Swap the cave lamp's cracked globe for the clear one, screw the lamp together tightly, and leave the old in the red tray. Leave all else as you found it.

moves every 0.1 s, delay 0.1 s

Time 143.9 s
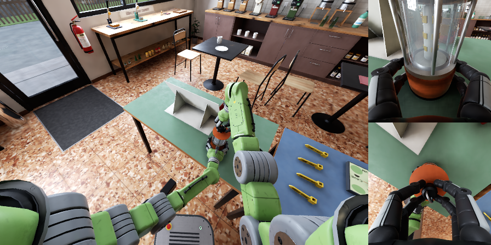C550 R553647364500600500600500502014t518486647i518515646m482516647r482485647e549597288 L553684364534521592594500466083t518551646i518452647m482451647r482551647e475640265

R499499499500536500500t500504499i500495499m500494498r500506498
R499498499501552500500t500507498i500493498m500489496r500510496 Li499540492m499540492r499457493
R499499499501557500500t500508497i500490497m500486495r500512496 Li499540492m499540492r499457493
R499499499500558500500i500490496m500486494r500512495 Li499540492m499539492r499457493
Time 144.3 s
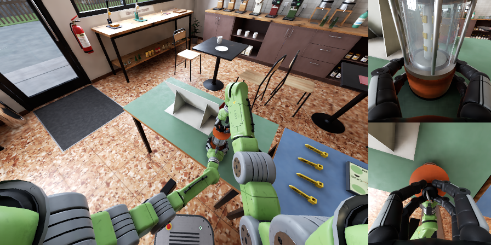C550 R553647364500600500585500448007t518488646i518512645m482514646r482488646e549601289 L553684364534521592594500466083t519551646i518451647m482451647r482551647e474640265

R499498499500558500500m500488495r500510496 Li499540492m499539492r499457493
R499498499500558500500t500506498i500493498m500489497r500508497 Li499540492m499539492r499457493
R499498499500557500500t500504498i500495498m500491497r500506497 Li499540493m499539493r499457494
R499498499500557500500i500496498m500492497r500505498
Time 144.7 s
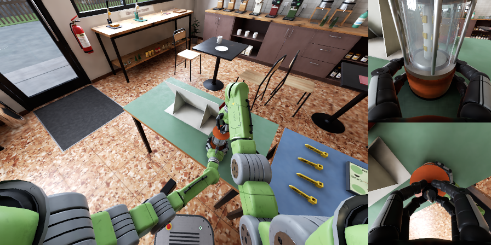C550 R553647364500600500515500401007t519489646i518511645m482514646r482488646e549606290 L553684364534521592594500466083t519551646i518451647m482451647r482551647e474640265

R499499499500558500500t499502499i500497499m500494498r500503499e500502503
R498498500500557500500i500498499m500495498r500503499
R498498500500557500500i500497499m500494498e500500502
R498499500500557500500t500503499e500498501
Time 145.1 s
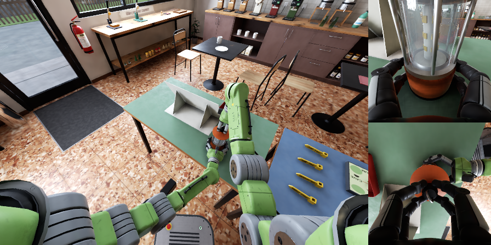C550 R553648364500600500442500418008t519488646i518512645m482514646r482488646e549608291 L553685364534521592594500466083t519551646i518451647m482451647r482551647e475640265

R499498499500557500500e500498501
R499498500500557500500e500500501
R499498500500558500500e500499501 Li499540492m499540492r499457493
R499498500500558500500e500498501
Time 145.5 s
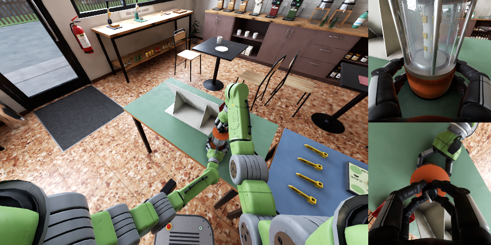C550 R553648364500600500400500502008t519488646i518512645m482514646r482487646e549608291 L553685364534521592594500466083t519551646i518451647m482451647r482551647e475640265

R499498500500557500500e500500501
R499498500500557499500t499502499i500498499m500495498e500501501 Li499540493m499539493r499457494
R499498500501557499500m500496498r500503499e500500501
R499498500501557500500i500499499e500498500
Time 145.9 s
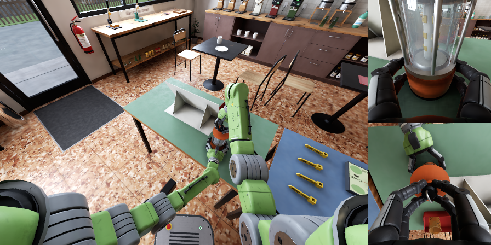C550 R553648364500600500429500571008t519487646i518512645m482514646r482487646e549608291 L553685364534521592594500466083t519551646i518451647m482451647r482551647e475640265

R500498500501558500500t500504498m500495498r500504498e500498501
R500498499500557500500t500506498i500497499m500494498r500506498e500500502
R499498499500557500500i500496498m500492497r500508497e500501502
R499498500501557500500t500507497i500493497m500490496r500509496
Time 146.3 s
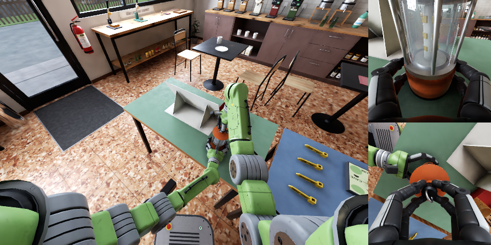C550 R553648364500600500508500600008t519487646i518512645m482514646r482487646e549608291 L553685364534521592594500466083t519551646i518451647m482451647r482551647e475640265

R499497499501558500500i500494498r500509497
R499497499500545500500t500506498m500492497r500508498
R499498500500521500500i500495499r500507498
R499497499t499505498
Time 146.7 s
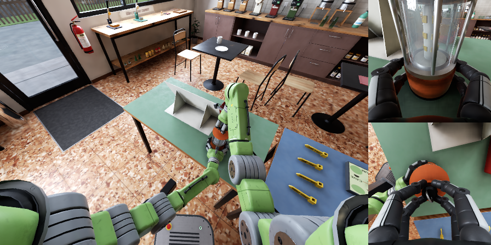C550 R553648364500600500579500561007t519488646i518511645m482513646r482487646e549611292 L553685364534521592594500466083t519551646i518451647m482451647r482551647e475640265

Rt499504499i501497499m501493498r501506498
R499498499t499502499i501499499m501495498r501504498
Rt500501499m500497499r500502499
R499498499500497500500t501500500i500499500m500499500r500501500
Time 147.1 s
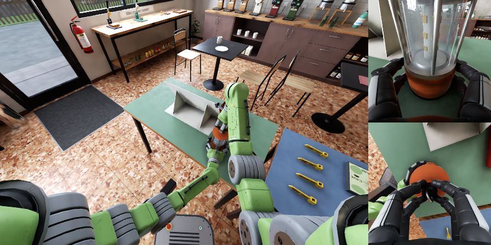C550 R553648364500600500580500561008t518488646i518512645m482514646r482487646e549611292 L553685364534521592594500466083t519551646i518451647m482451647r482551647e475640265

R499498499500491500500t500499500i500501500m500501500r500499500
R499498499500484500500t500499500i500501500m500502500r500499500
R499499499500472500500t500498500i500502500m500503500r500498500e500491498 Le500501500
R499499499500456500500t500497500i500503500m500503500r500498500
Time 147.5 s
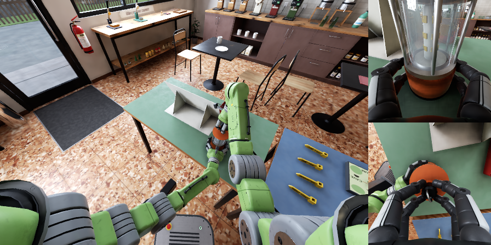C550 R553647364500600500567500574011t519486646i518513645m482515646r482484647e549610292 L553685364534521592594500466083t519551646i518451647m482451647r482551647e475640265

R499499499500447500500t500493500i500508500m500507500r500493499
R499500499500445500500t500493500i500508501r500494499
R499500499500444500500i500506501m500504500r500495499
R500499498500444500500r500498500
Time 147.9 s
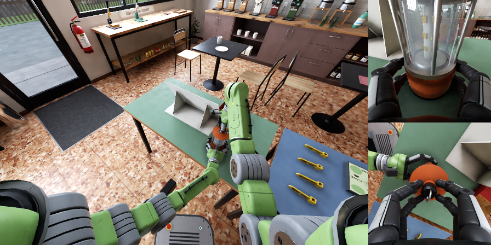C550 R553648365500600500494500600025t519479646i518520646m482521647r482478647e549606290 L553685364534521592594500466083t519551646i518451647m482451647r482551647e475640265

R500499498500444500500e500487497 Le500501500
R499499499500444500500r500501500
R499499499500445500500
R499499499500444500500
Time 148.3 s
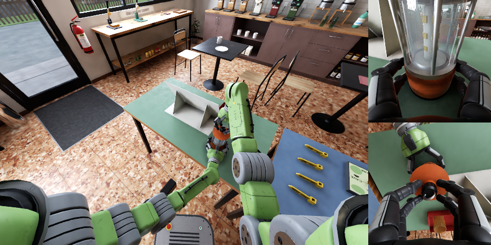C550 R553647364500600500421500561027t519478646i518522646m482522647r482478646e549601289 L553685364534521592594500466083t519551646i518451647m482451647r482551647e475641265

R499499499500444499500
R499499499501445500500
R499499499500445500500e500500500
R499499499500444500500 Le501499501
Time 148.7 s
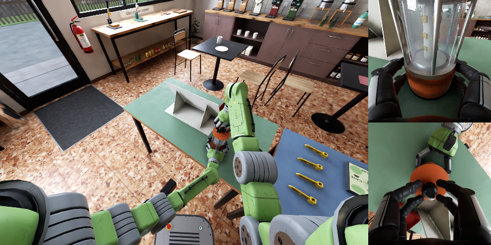C550 R553647364500600500402500482027t519478646i518522646m482522647r482478646e549597288 L553685364534521592594500466083t519551646i518451647m482451647r482551647e475640265

R499499499500444500500e500500501
R499499499500444500500e500504501
R499500498500444500500e500504502 Le501499501
R499498499500444500500
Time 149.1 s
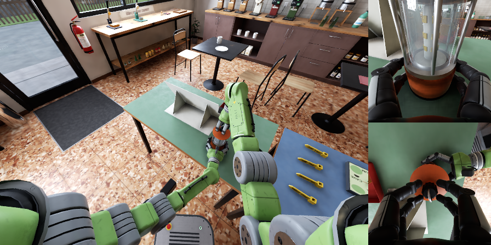C550 R553647364500600500449500414027t519478646i518522646m482522647r482478646e549597288 L553685364534521592594500466083t519551646i518451647m482451647r482551647e475641265

R500499499500444499500e500500501
R499499499500444500500
R499499499500444500500e500500501
R499499499501444500500e500502501 Le501498501
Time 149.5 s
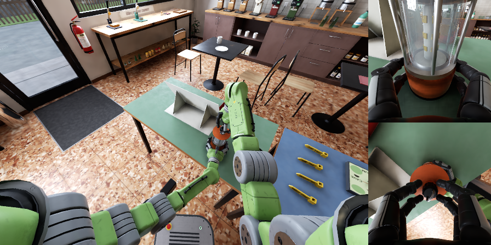C550 R553647365500600500540500408027t519478646i518522646m482522647r482478646e549596288 L553685364534521592594500466083t519551646i518452647m482451647r482551647e475640265

R499500498500444500500e500503500
R500499499500444500500
R499499499500444500500e500500501
R499499499500444500500
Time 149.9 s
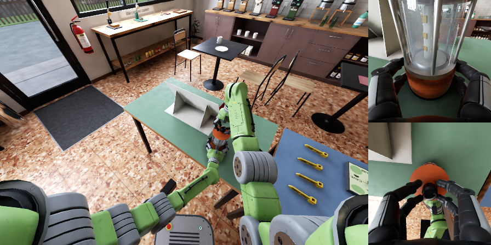C550 R553647365500600500592500460027t519478646i518522646m482522647r482478646e549597288 L553685364534521592594500466083t519551646i518451647m482451647r482551647e475640265

R499500498500456500500
R499499499500479500500
R500499499500495500500
hold
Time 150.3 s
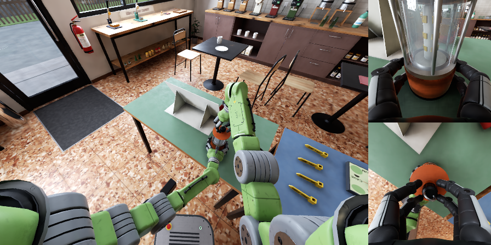C550 R553647365500600500600500509027t519478646i518522646m482522647r482478646e549595288 L553685364534521592594500466083t519551646i518451647m482451647r482551647e475640265

hold
Rt499505500i500495500m500495500r500505500
hold
Rm500495500
Rt500505500i500495500m500495500r500505500
